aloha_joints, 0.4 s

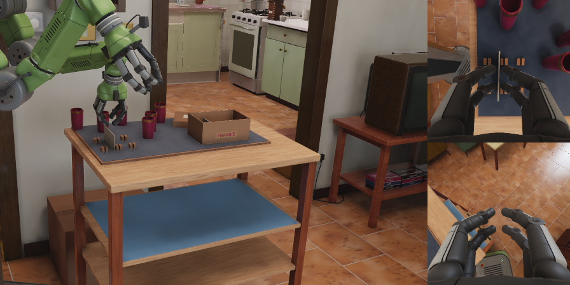R joints -3 -13 43 117 45 -139 153, 512 -208 333, 62 -10 -78, -20 -98 -2, 10, tips 18 -13 147, 18 13 146, -18 13 146, -18 -13 146. L joints -11 -41 55 91 52 -158 -75, 300 220 103, -17 30 -94, 86 51 0, 10, tips 18 13 147, 18 -13 147, -18 -13 146, -18 13 147. Torso joints 817. Base. Camera 725 -1422 618, -4 94 -33, 100 6 6
[-0.197, -0.719, 0.953, 1.580, 0.915, -2.765, -1.301, 0.08, 0.018, 0.013, 0.147, 0.018, -0.013, 0.147, -0.018, -0.013, 0.146, -0.018, 0.013, 0.147, -0.055, -0.221, 0.753, 2.035, 0.786, -2.431, 2.669, 0.08, 0.018, -0.013, 0.147, 0.018, 0.013, 0.146, -0.018, 0.013, 0.146, -0.018, -0.013, 0.146, 0.817, 0.000, 0.000, 0.000]

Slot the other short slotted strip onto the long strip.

[-0.197, -0.698, 0.909, 1.593, 0.893, -2.733, -1.332, 0.08, 0.018, 0.013, 0.147, 0.018, -0.013, 0.147, -0.018, -0.012, 0.146, -0.018, 0.012, 0.146, -0.056, -0.222, 0.753, 2.036, 0.786, -2.431, 2.669, 0.08, 0.018, -0.013, 0.146, 0.018, 0.013, 0.147, -0.018, 0.013, 0.147, -0.018, -0.013, 0.147, 0.817, 0.000, 0.000, 0.000]
